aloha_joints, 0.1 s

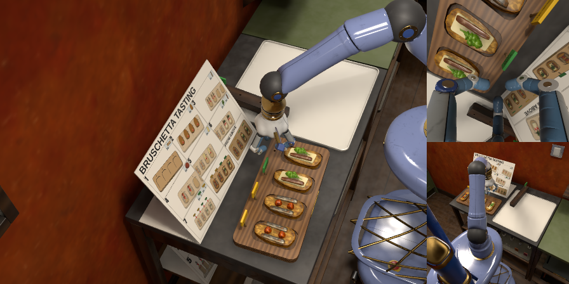R joints -27 36 3 91 -5 51 26, 518 242 101, 5 -2 -100, 99 11 5, 29, tips 0 -23 133, 19 11 132, -19 12 133. Torso joints 505. Base. Camera 186 1116 1309, 31 -54 -78, -90 -43 -7
[-0.473, 0.631, 0.048, 1.582, -0.090, 0.896, 0.459, 0.21, 0.000, -0.023, 0.133, 0.019, 0.011, 0.132, -0.019, 0.012, 0.133, 0.505, 0.000, 0.000, 0.000]

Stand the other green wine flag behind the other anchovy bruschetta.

[-0.350, 0.545, 0.048, 1.727, -0.104, 0.808, 0.296, 0.21, 0.000, -0.023, 0.133, 0.019, 0.012, 0.132, -0.020, 0.012, 0.132, 0.505, 0.000, 0.000, 0.000]
